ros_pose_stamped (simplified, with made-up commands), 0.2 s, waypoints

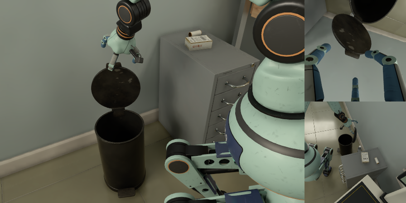R 404 -339 584, 35 -40 -85, 91 37 20, 106, tips 0 -74 146, 31 18 147, -64 37 146. Camera 226 451 1005, 4 -79 -61, -100 -5 0
pose: {position: {x: 0.4044, y: -0.3391, z: 0.5842}, orientation: {x: 0.559, y: 0.781, z: -0.062, w: 0.269}}
gripper: {position: 0.1065}
thumb: {thumb_x: 0.0000, thumb_y: -0.0735, thumb_z: 0.1463}
index: {index_x: 0.0314, index_y: 0.0180, index_z: 0.1472}
middle: {middle_x: -0.0640, middle_y: 0.0371, middle_z: 0.1459}

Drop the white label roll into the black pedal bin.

pose: {position: {x: 0.3716, y: -0.3531, z: 0.6202}, orientation: {x: 0.582, y: 0.777, z: -0.077, w: 0.227}}
gripper: {position: 0.0947}
thumb: {thumb_x: 0.0000, thumb_y: -0.0606, thumb_z: 0.1465}
index: {index_x: 0.0376, index_y: 0.0213, index_z: 0.1470}
middle: {middle_x: -0.0523, middle_y: 0.0298, middle_z: 0.1463}
